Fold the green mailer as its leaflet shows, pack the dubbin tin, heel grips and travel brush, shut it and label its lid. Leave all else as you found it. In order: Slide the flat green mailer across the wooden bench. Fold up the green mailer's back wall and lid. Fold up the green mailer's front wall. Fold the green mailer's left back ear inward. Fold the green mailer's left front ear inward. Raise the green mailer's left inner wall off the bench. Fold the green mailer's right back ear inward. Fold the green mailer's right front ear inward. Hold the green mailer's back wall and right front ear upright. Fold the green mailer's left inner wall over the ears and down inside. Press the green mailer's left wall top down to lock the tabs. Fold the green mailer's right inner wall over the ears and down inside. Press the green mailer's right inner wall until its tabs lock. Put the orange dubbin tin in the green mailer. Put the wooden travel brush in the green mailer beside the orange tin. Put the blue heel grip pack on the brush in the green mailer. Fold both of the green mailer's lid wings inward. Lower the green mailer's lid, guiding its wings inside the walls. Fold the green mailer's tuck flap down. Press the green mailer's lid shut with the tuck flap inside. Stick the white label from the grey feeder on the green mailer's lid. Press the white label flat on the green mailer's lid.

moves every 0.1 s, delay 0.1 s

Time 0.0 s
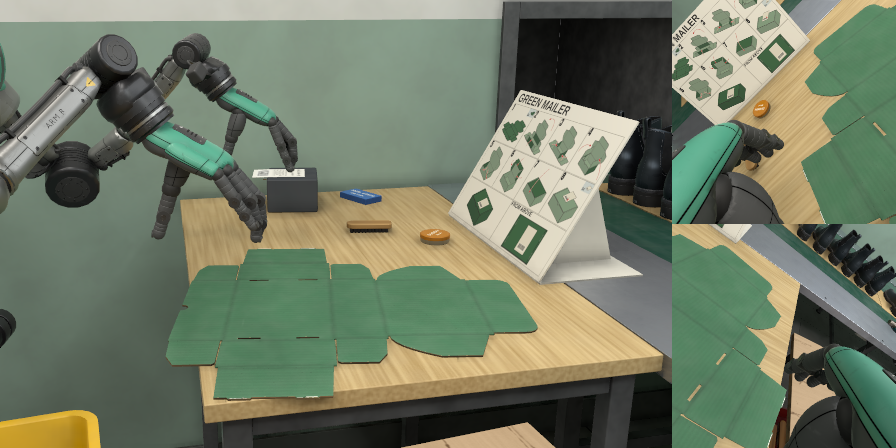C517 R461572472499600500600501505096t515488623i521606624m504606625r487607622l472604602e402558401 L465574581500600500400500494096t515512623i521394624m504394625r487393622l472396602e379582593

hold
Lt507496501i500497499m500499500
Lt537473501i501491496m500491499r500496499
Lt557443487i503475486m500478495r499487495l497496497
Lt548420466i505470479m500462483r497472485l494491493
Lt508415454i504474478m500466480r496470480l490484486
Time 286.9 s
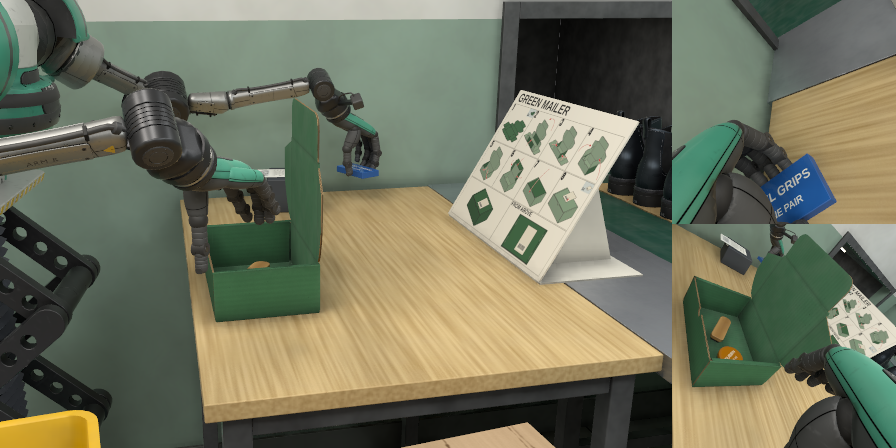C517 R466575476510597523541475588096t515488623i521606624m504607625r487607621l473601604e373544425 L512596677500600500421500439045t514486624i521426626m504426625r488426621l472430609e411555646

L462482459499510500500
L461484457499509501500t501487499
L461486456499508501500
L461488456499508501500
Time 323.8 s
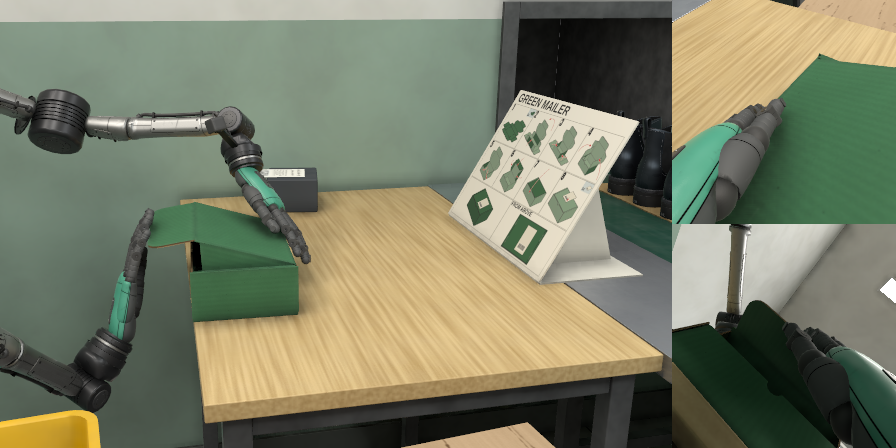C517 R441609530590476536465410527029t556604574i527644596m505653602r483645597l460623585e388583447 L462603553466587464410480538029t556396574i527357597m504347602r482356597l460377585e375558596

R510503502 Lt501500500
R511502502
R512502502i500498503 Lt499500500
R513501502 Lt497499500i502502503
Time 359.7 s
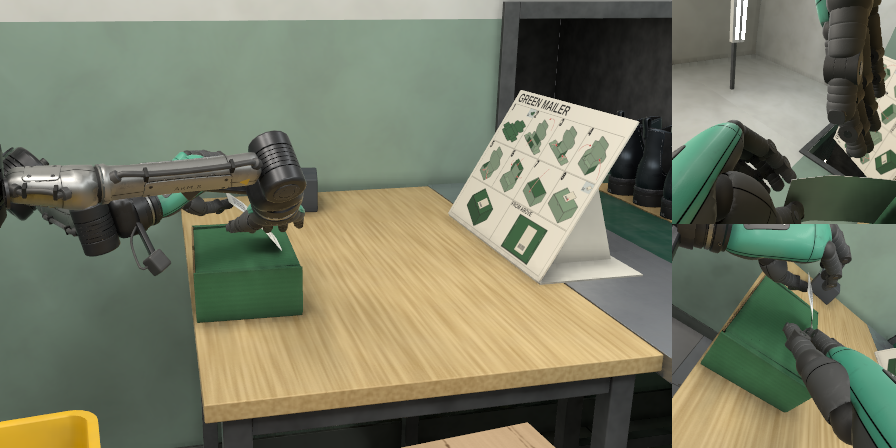C517 R475594493498599514488485598029t555604574i527644597m504653602r482645598l460624584e408545428 L461576533549538578444582496017t515470624i521438626m504438625r488437622l473435609e369578560

hold
Lt500499500
L499501500
L498505500e501499501
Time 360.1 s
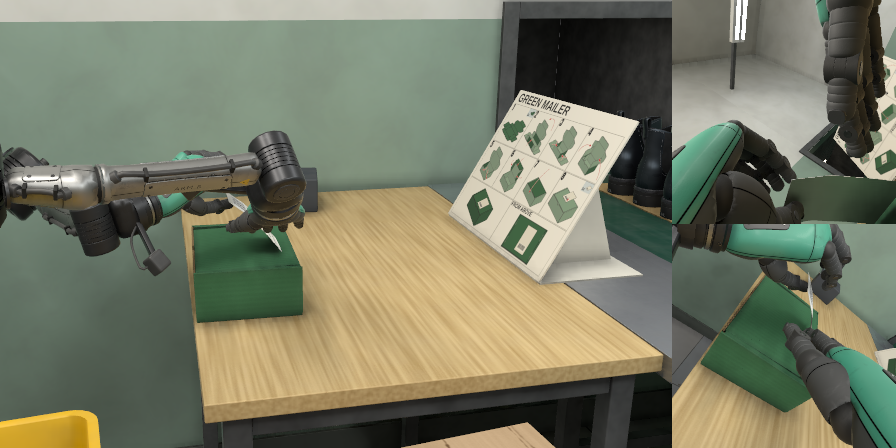C517 R475594493498599514488485598029t555604574i527644597m504653602r482645598l460624584e408545428 L461576533549538578444582496017t515470624i521438626m504438625r488437622l473435609e369578561

L496509500e501499503
L494511500500500501500e501500503
L493512499499499502500e500500503
L493511498499500503500e501500502
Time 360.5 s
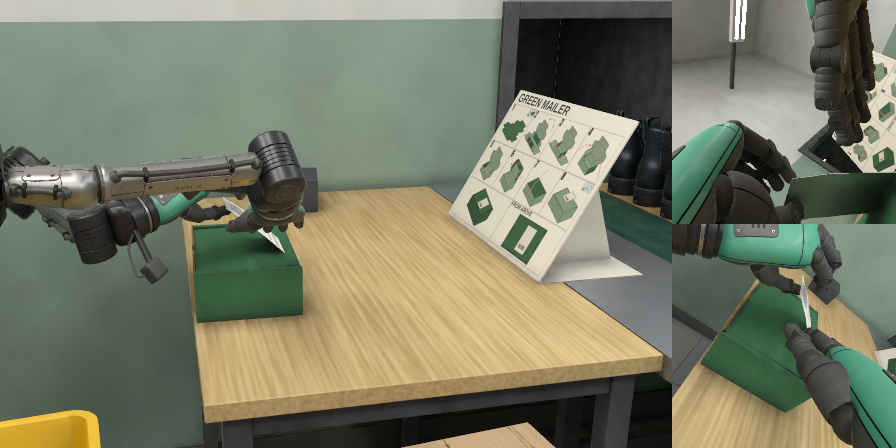C517 R475594493498599514488485598029t555604574i527644597m504653602r482645598l460624584e408545428 L460579533549538578443582496016t515469624i521438626m504438625r488437622l473435609e369578562

R500500505500498500500 L494511499499500504500t500501500e501500503
R501502513500495500500 L495511500499500504500e501500502
R502504519500494500500 L496511500499500504500e501499502
R503505521500494500500 L497511500499500504500e501498501
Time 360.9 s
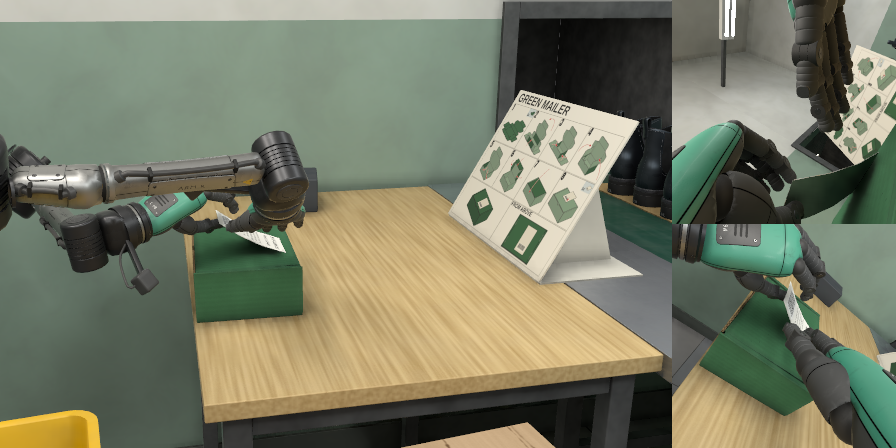C517 R476595495497599515485485598029t555604574i527644597m504653602r482645598l460624584e409545431 L457584533547541578439579495017t515470624i521438626m504438625r488437622l473435609e369578563

R501506521500495500500 L498510500499500504500e502498501
R499507520500497499500 L498509499499500504500e502498501
R497508519 L498507499500500503500e503498501
R496508519 L499505500500500502500e503497501
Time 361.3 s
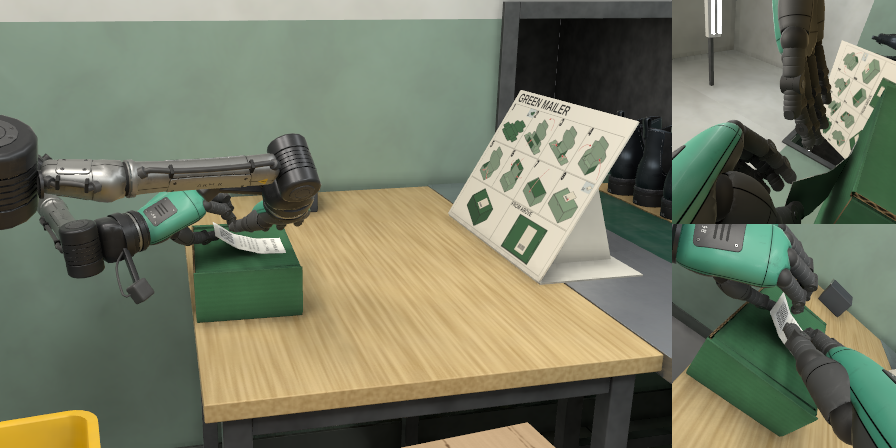C517 R476598504496599514478485596029t555604574i527644597m504653602r482645598l460624584e412546441 L456589532545545577435575494017t515470624i521438626m504438625r488437622l473435609e370577564

R497506515 L499503500t500499500e503497501
R499502507500500500500 L500501500
L500500500
hold
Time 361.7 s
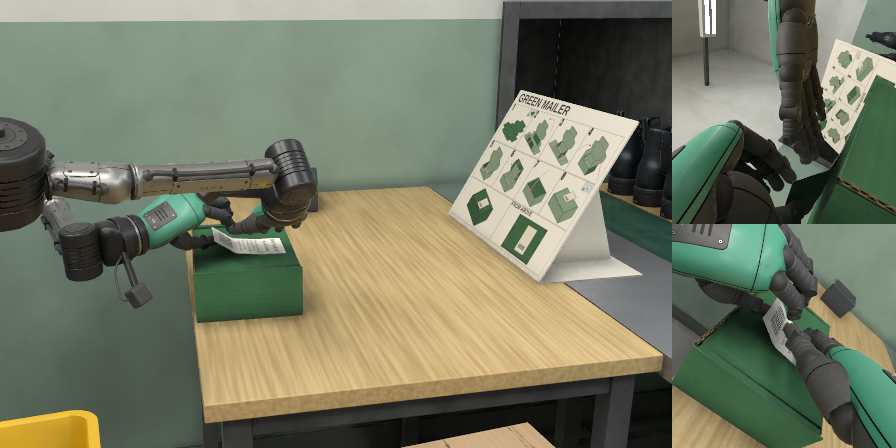C517 R475600510497599514478485596029t555604574i527644597m504653602r482645598l460624584e412547444 L456590532544546577433574494016t515470624i521438626m504438625r488437622l473435609e371576564

hold
R498502501 L499499499
R498505502500501500500 L498499498e504496500
R498507502 L498499497t500501501e505495501
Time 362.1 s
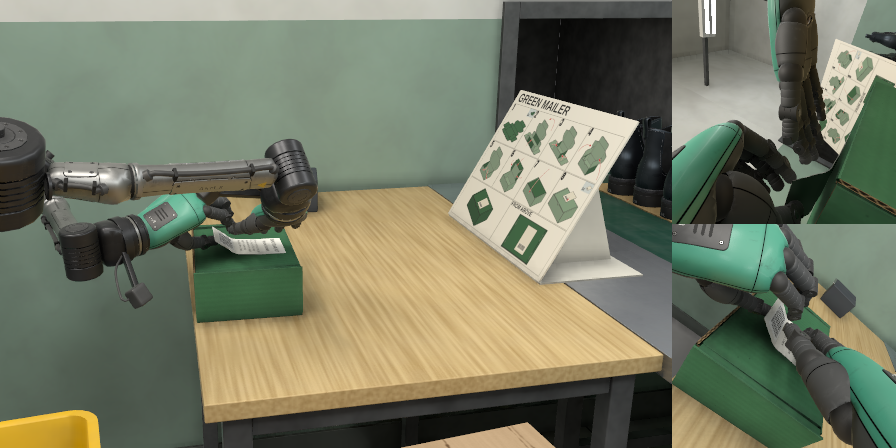C517 R475600510497599514478485596029t555604574i527644597m504653602r482645598l460624584e412547444 L456590532544546577433574494016t515470624i521438626m504438625r488437622l473435609e371576564

R499508502 L498499498e505495501
R500510501
R500510500
R499510500 Lt500500499
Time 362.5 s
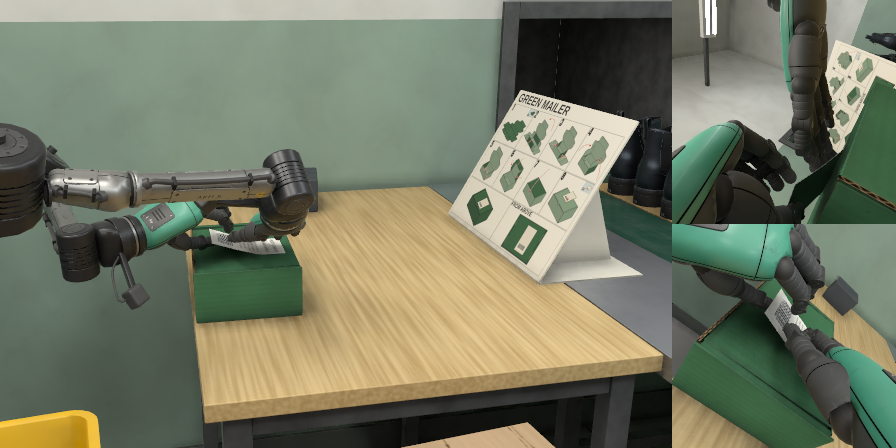C517 R475604510497599514479485597029t555604574i527644597m504653602r482645598l460624584e412549444 L455590531544546577433574494017t515471625i521438626m504438625r488437622l473435609e373574564

R500510500
R500511499 Lt500500499
R500512498
R500514497m499497504 Lt499499500
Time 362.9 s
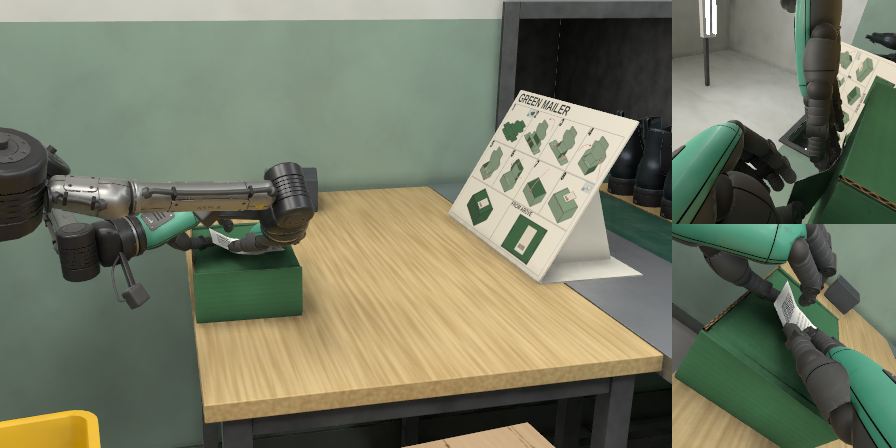C517 R475607510497599516478484596031t555604574i527645595m505656599r482646596l460624584e411550446 L455590532544546577433574494017t516471624i521438626m504438625r488437622l473435609e373574564

R500514497i499497504 Lt498499500
R500512498i499496505
Rr500496505 Lt497499500
Ri499495507r500495506
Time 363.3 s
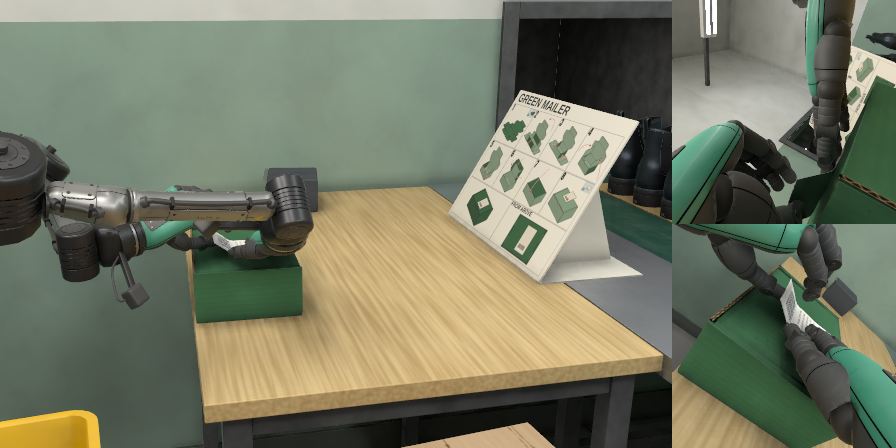C517 R475609510497598519478481596034t555604574i527648592m505659595r482649593l460624584e411551446 L455590532544546577433574494017t517470625i521438626m504438625r488437622l473435609e373574564

Ri499494507m499493509r500494507
Ri499494508m499492510
Ri499493508m499491511r500493508 Lt501499500
R500510498i499493508m500490511
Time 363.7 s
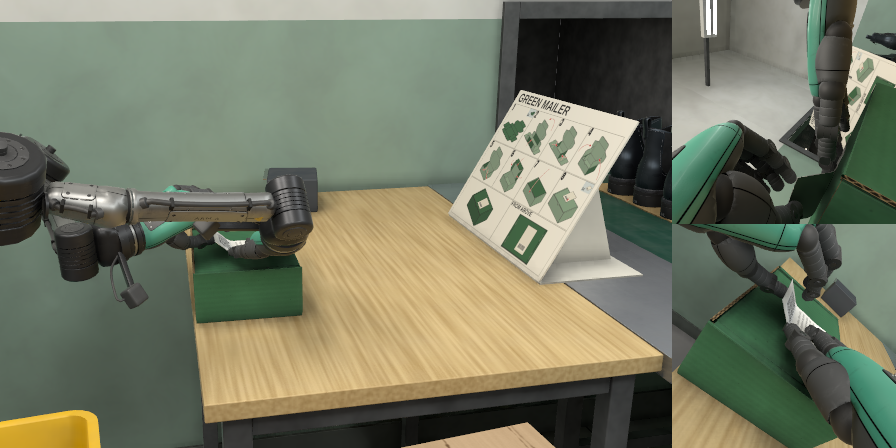C517 R474609510497598519478480596033t555604574i527647593m504658596r482648594l460624584e411552446 L454590531544546577434574494016t514469624i521438626m504438625r488437622l473435609e373574564

Ri499493508m500489512r500493508
Ri499492509m500488513r501493508 L502501500
Ri499491509r501492509 L503501500
Ri499491509m500488513 L503501500
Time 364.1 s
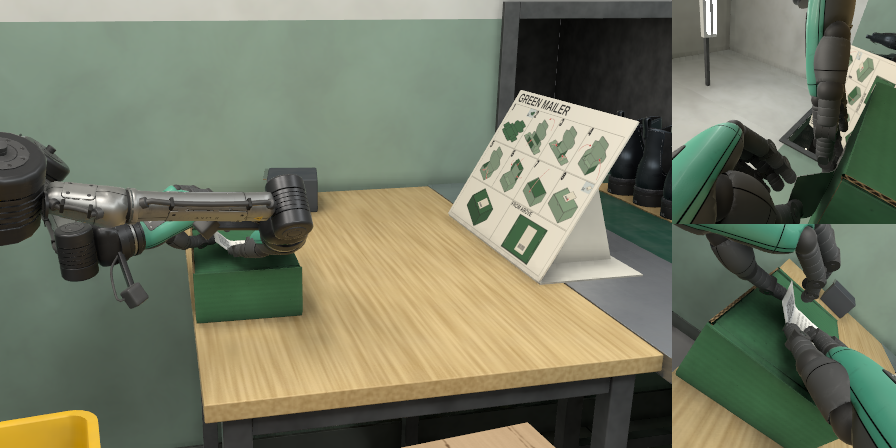C517 R474609511497598520478480595032t555604574i527645595m504656598r482646596l460624584e411552446 L455590531544546577434574494015t515469624i521438626m504438625r488437622l473435609e373574564

Ri499491509m500487513
Ri499491509m500487513
Ri499491509m500486513r501493507
Ri499490509m500486513r501493507 L500501500500500502500
Ri499490510 L499501500499500503500
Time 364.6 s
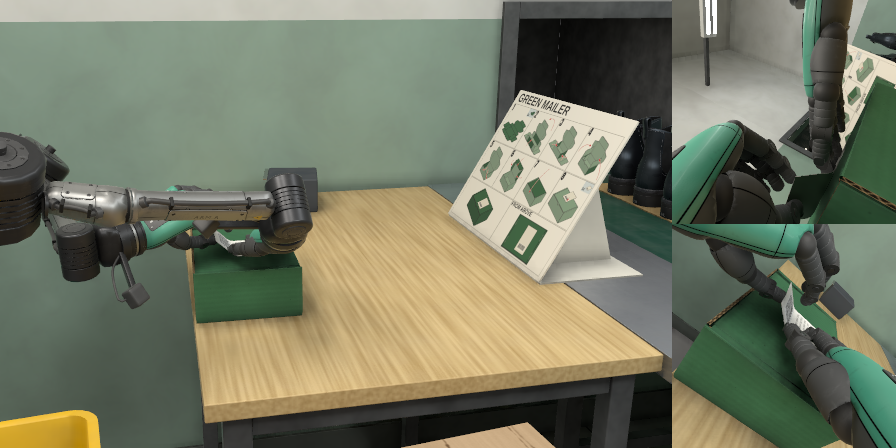C517 R474608511497598521478479595030t555604574i527643596m504654600r482645598l460624584e411552446 L455590532544546577434574494015t515469624i521438626m504438625r488437622l473435609e373574564

Rm499488513 L497501500499500504500
Ri499490510 L497501499499500505500
Ri499491509m500486514r501495506 L497501499499500505500
L497500499499500505500
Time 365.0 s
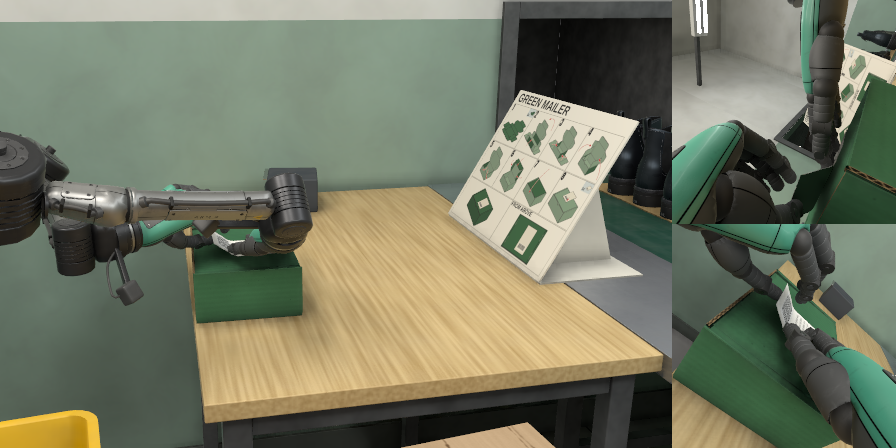C517 R474608511497598521478479595029t555604574i527643597m504654601r482644598l460624584e411552446 L453590531541549577430571493015t515468624i521438626m504438625r488437622l473435609e372575565

Rm500486513r501495505 L496501499500499505500
Rr501494506 L496501499500499505500
Rr501495505 L498501499499500504500
hold
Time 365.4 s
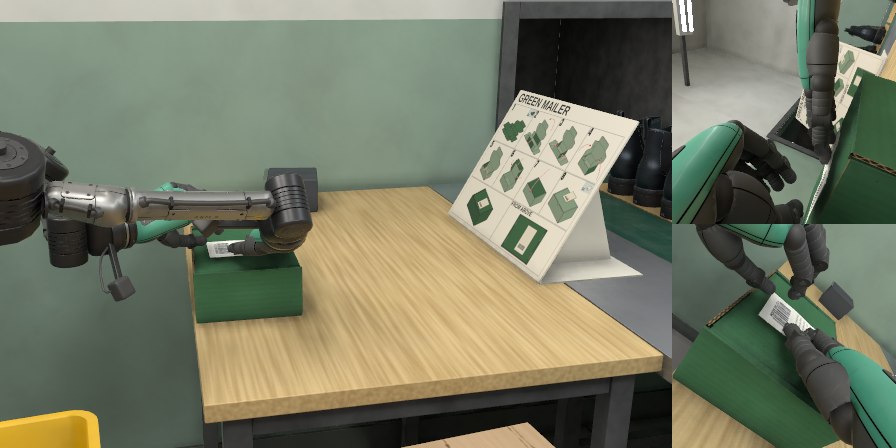C517 R474608511497598521478479595029t555604574i527643597m504654601r482644599l460624584e411552446 L451590531537552577425566492015t515468624i521438626m504438625r488437622l473435609e372575565

Ri499492509m499486513r501496504 L501501500500500501500
hold
Ri500492508m499486514
R501510496i500493507r501496504 L496499501
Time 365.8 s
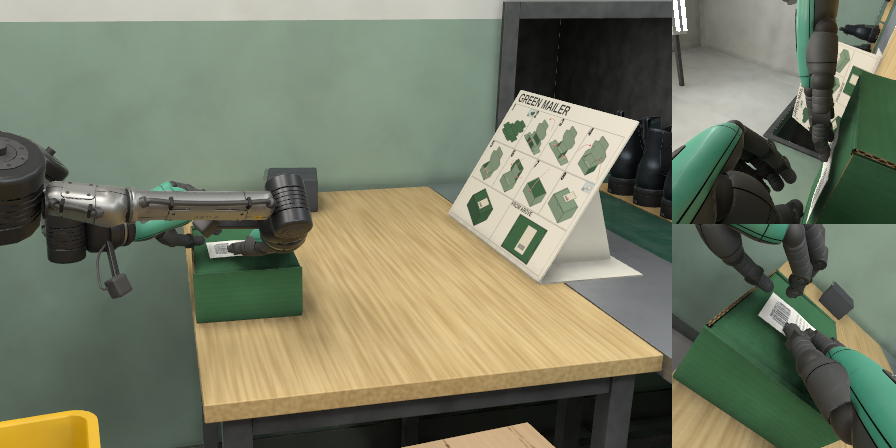C517 R474608511497598521478479595029t555604574i526643597m504654601r482644598l460624584e411552446 L450590531537554576424564492015t515468624i521438626m504438625r488437622l473435609e372575566

R500502496m500485514 L486496504
R500493497i500493507 L479495511500502499500e486512521
R500486497 L477496522501506498500e475519533
R493488505497505500500i500495505r500502498e499494483 L477498532502509496500e469517544
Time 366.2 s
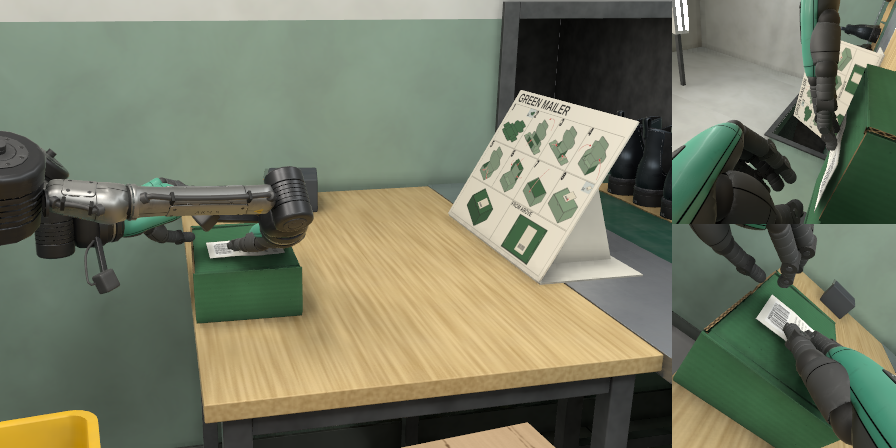C517 R474606511496598518479481596025t555604574i526639602m504650606r483641601l460624584e411551445 L445589533538553576424564493015t515468624i521438626m504438625r488437622l473435609e369578570

R480495520502514501500i500504496m500492507r499504496 L478499538502510494500e464512551
R476505522505516501500i500506493m500495504 L478499540502511494500e461505553
R486513512i500506493m500499501 L478500540502511494500e463496556
R496517503i500504496m500502499r500501499 L483500531501509496500
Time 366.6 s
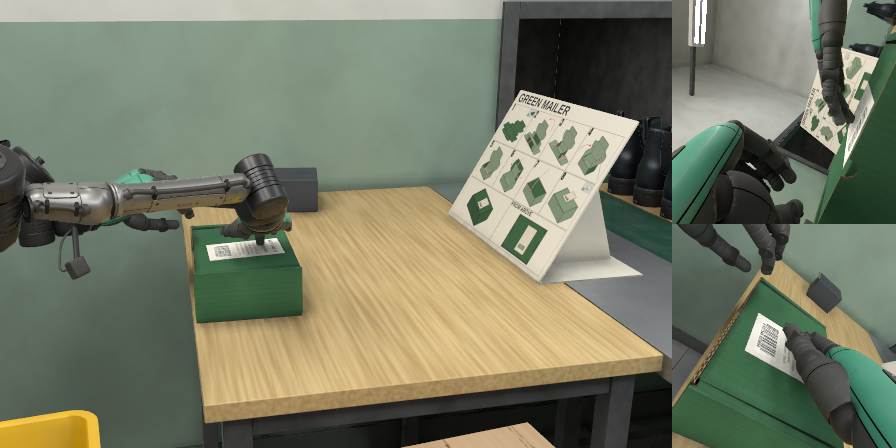C517 R468604516499598521493479598020t555604574i527640601m504640615r482644598l460624584e408552434 L436588547552548570428570505015t515468624i521438626m504438625r488437622l473435609e354583591

R500520500m501502499 L493501516501504498500
R501520499498500501500m501500500
R500519498m501498502
R500516499m500497503
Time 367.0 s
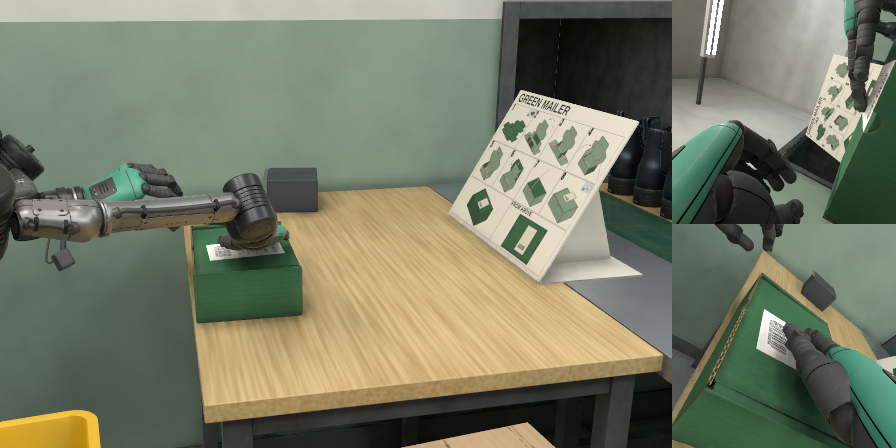C517 R468609517499597524496476597029t555604574i527644597m505653603r482645597l460624584e407555434 L432587555560545566432573512015t515468624i521438626m504438625r488437622l473435609e347581602

Ri500500499
R499506501
R499497502i500498503m499492509r500497503 L501501501
R499489502i500498502r500497503
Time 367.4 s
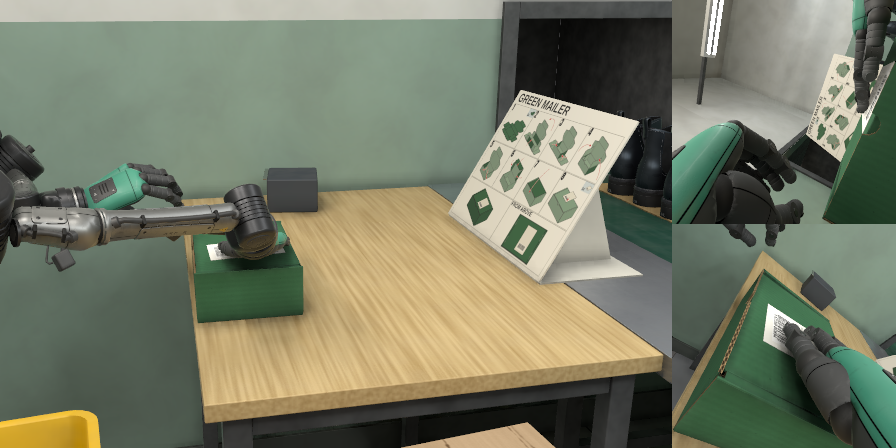C517 R468610517499597526496474597032t555604574i527645594m505656598r482647595l460624584e406556434 L432588555560545566432573512015t515468624i521438626m504438625r488437622l473435609e347581602

R499483502i500498502m500493508r500497503
R488484498m500495505r500500501
R466489492i500501500m500501499r500501500e489493467
R461501491m500504495r500501499e485497465
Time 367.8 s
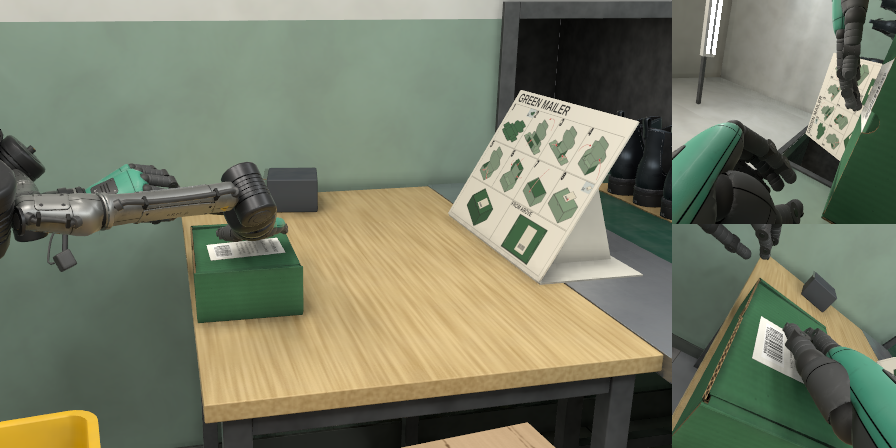C517 R466604517499598522495478597026t555604574i527643597m504648607r482644598l460624584e407553432 L432588556560545566432573512015t515468624i521438626m504438625r488437622l473435609e347581602

R477510495m500505495r500501499e491502484
R494516499i500501499r500502497e496506499
R501517500i500501498r500502498e498506503
R501514499r500502498
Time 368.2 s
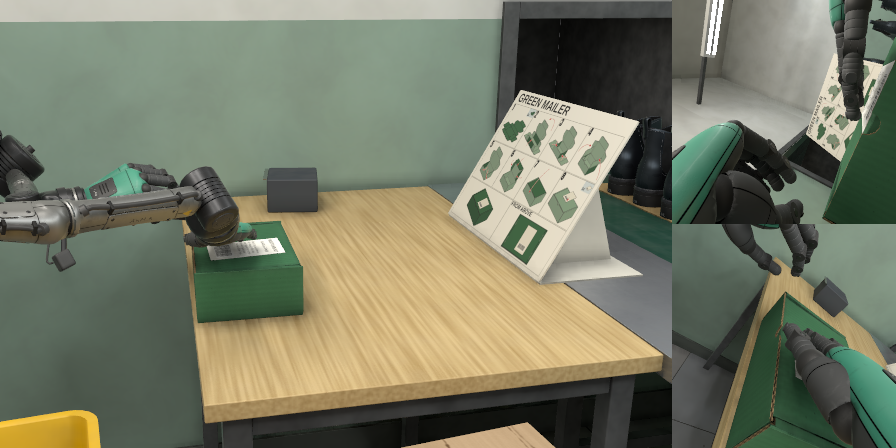C517 R455607515499598521495479598030t555604574i527644597m504653602r482645598l460624584e402553423 L432588555560545566432573512015t515468624i521438626m504438625r488437622l473435609e347581602

R500513498m500499501r500500499
R500513498i501500500r499498502
Ri500498502r499498502
R500505499i501499501m500495506r499497503
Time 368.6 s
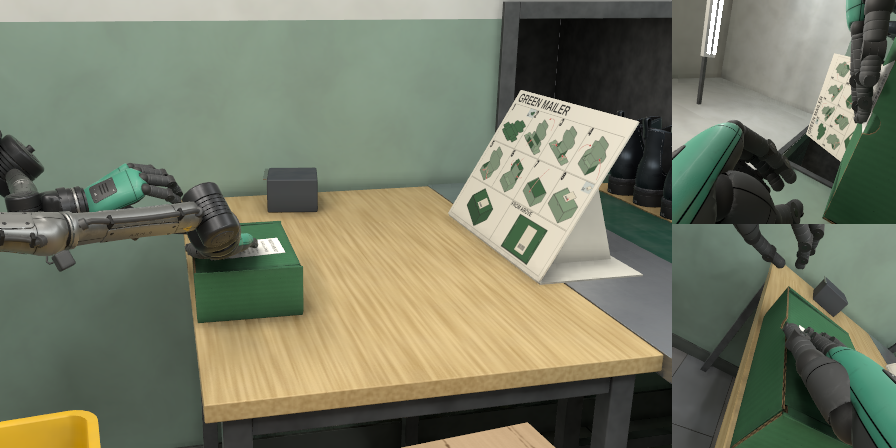C517 R456610514499597524495476597032t555604574i526645595m505657597r483647595l460624584e402555423 L432587555560545566432573512015t515468624i521438626m504438625r488437622l473435609e347581602

R499497499i501498502
R499490500i501499500m499494507r499497503
R500483500i501499500m499495506r499499500
R502483490i500502497m500496504r500500498
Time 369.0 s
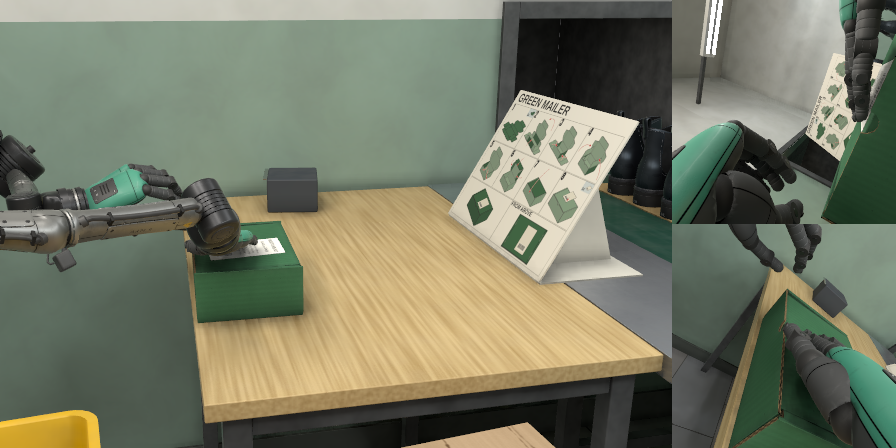C517 R455608515499597523495477597029t555604574i527642599m504653602r482644599l460624584e402555423 L432588555560545566432573512015t515468624i521438626m504438625r488437622l473435609e347581602

R506488470m500501499r500503496
R506500466i500503496m500503497
R504510481
R501516496r500503496e499502501
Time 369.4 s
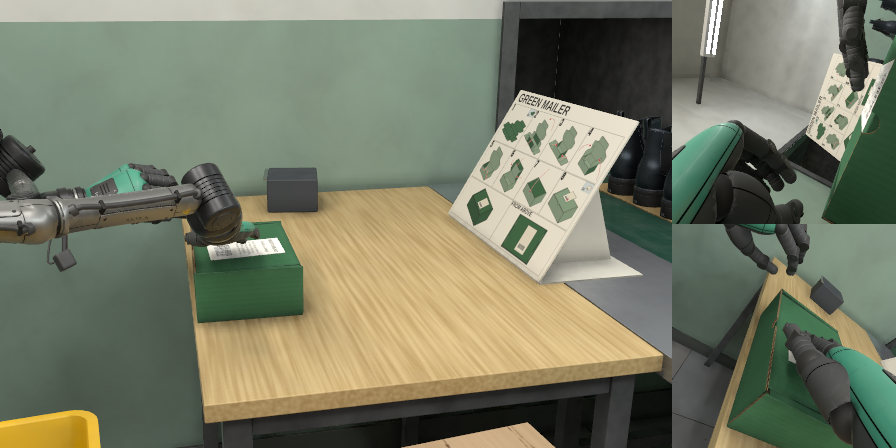C517 R457604505499598522495478598028t555604574i527641600m504652603r482642601l460624584e400552418 L432588555560545566432573512015t515468624i521438626m504438625r488437622l473435609e347581602

R500516500
R500514499r500503497
R499515498i500502498m501500500r499502498
R500514498i500501498m500499501r499501498
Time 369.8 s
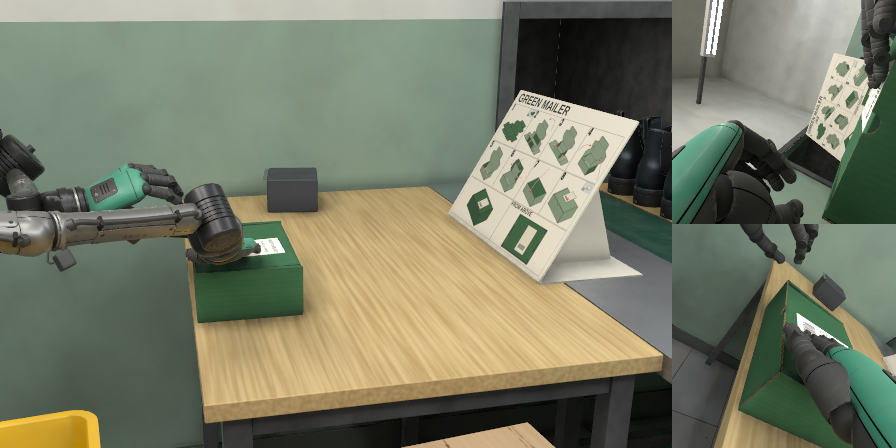C517 R458609504499597523495477597030t555604574i527643598m504655600r483645598l460624584e400554418 L432588555560545566432573512015t515468624i521438626m504438625r488437622l473435609e347580602

R500511499i500500499
R499505500i500499500m500496505
R499497501i500499501m500495506
R499489502i500499500m500494506r499498501
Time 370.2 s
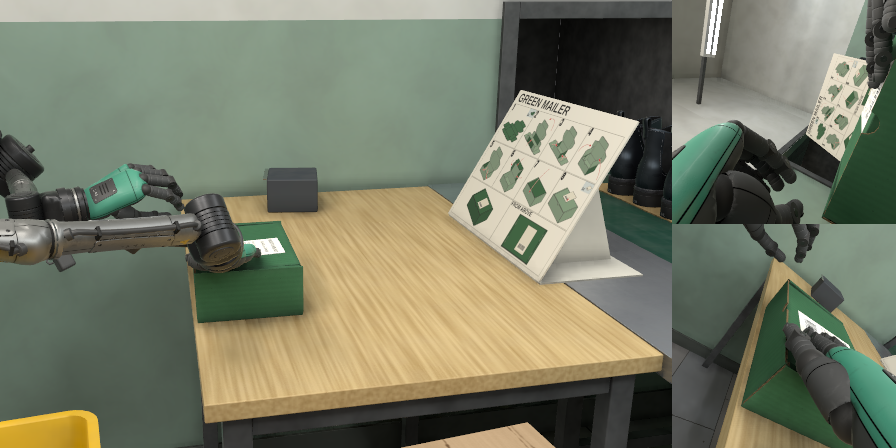C517 R458610504499597525495475597032t555604574i527645595m504657597r483647595l460624584e399555418 L432588555560545566432573512015t515468624i521438626m504438625r488437622l473435609e347581602

R499483501i500499500m501495506r500498500
R506483502i500501498r500501497
R518489505i500503496m500501499r500502497
R526495507i501503496r500501499
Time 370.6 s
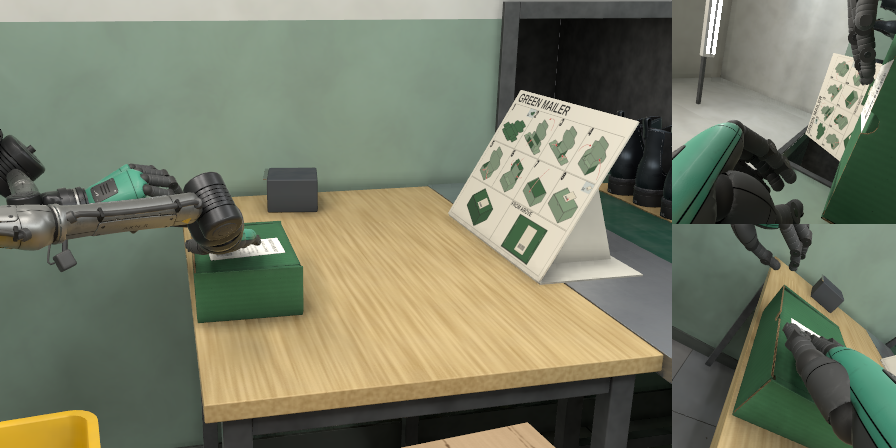C517 R458605504499598522495478597027t555604574i526641600m505651604r482644598l460624584e400552418 L432588555560545566432573512015t515468624i521438626m504438625r488437622l473435609e347581602

R529498508m500502498
R523503506m500501499
R511511503e505500512
R503515500
